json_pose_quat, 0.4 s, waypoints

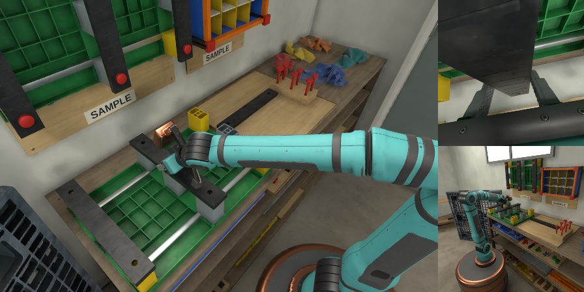R 635 230 138, 71 8 -70, -11 99 0, 59. Camera 88 510 788, 53 -48 -70, -67 -74 1
{"arm": {"position": [0.635, 0.230, 0.138], "rotation": [0.388, -0.051, 0.920, 0.023], "gripper": 0.059}}

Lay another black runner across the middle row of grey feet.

{"arm": {"position": [0.635, 0.228, 0.127], "rotation": [0.388, -0.047, 0.920, 0.021], "gripper": 0.048}}
